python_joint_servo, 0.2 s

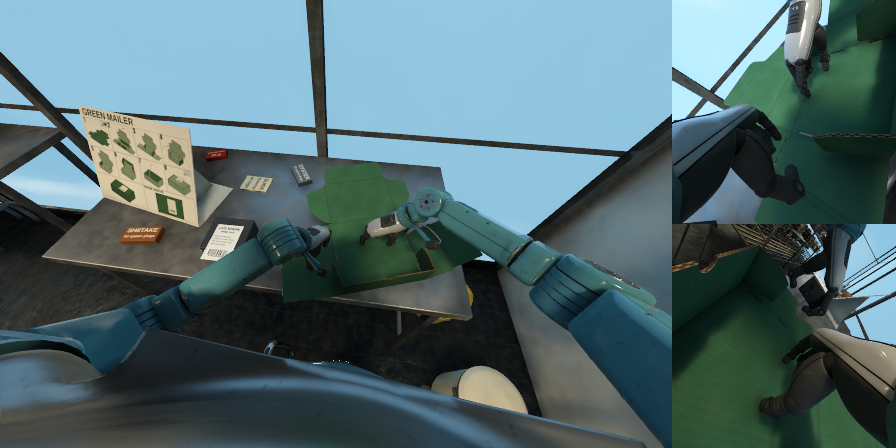R joints 57 19 -73 64 90 -55 -71, 491 -37 17, 14 2 -99, -16 99 0, 43, tips 16 8 124, 15 88 126, 6 44 72. L joints 17 27 -42 117 11 -78 38, 401 115 44, -4 -3 -100, -97 22 3, 29, tips 16 -17 107, 16 -77 108, 6 -43 74. Torso joints 408. Base. Head 11 53. Camera 107 14 597, 59 11 -80, 19 -98 0
right.servo_j([0.999, 0.325, -1.276, 1.118, 1.563, -0.952, -1.248])
right.gripper.move(0.043)
right.move_thumb(0.016, 0.008, 0.124)
right.move_index(0.015, 0.088, 0.126)
right.move_middle(0.006, 0.044, 0.072)
left.servo_j([0.297, 0.469, -0.735, 2.050, 0.185, -1.359, 0.658])
left.gripper.move(0.029)
left.move_thumb(0.016, -0.017, 0.107)
left.move_index(0.016, -0.077, 0.108)
left.move_middle(0.006, -0.043, 0.074)
torso.move(0.408)
base.move(0.000, 0.000, 0.000)
head.move(0.191, 0.927)

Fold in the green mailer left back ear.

right.servo_j([0.985, 0.313, -1.275, 1.074, 1.569, -0.945, -1.283])
right.gripper.move(0.048)
right.move_thumb(0.015, 0.004, 0.124)
right.move_index(0.015, 0.089, 0.126)
left.servo_j([0.322, 0.390, -0.648, 1.974, 0.153, -1.486, 0.799])
left.gripper.move(0.028)
left.move_thumb(0.016, -0.016, 0.106)
left.move_middle(0.006, -0.044, 0.074)
